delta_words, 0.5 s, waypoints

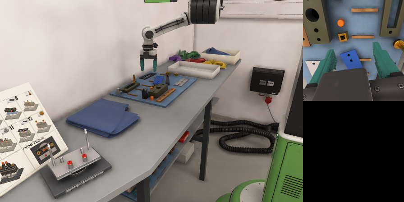R -29 410 1346, 0 100 0, -94 0 34, 71. Base. Camera 1397, -1 42 91, 100 3 0

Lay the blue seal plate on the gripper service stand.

R right 63 down 32 away 132 ccw 11 B500500500
